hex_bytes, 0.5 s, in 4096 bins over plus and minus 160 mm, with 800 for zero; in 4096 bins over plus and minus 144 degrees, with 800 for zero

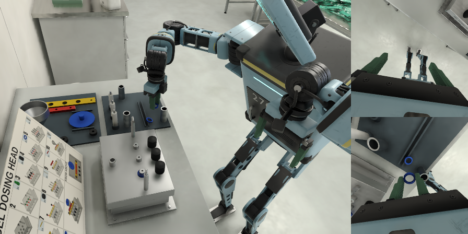R -29 691 873, 0 100 0, 44 0 90, 31. L 308 491 470, 1 100 0, -57 0 82, 110. Base. Camera 1612, 6 65 75, 100 -8 0

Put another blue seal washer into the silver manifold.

5862DC7088027FD800C2B800800800800800800000800800800
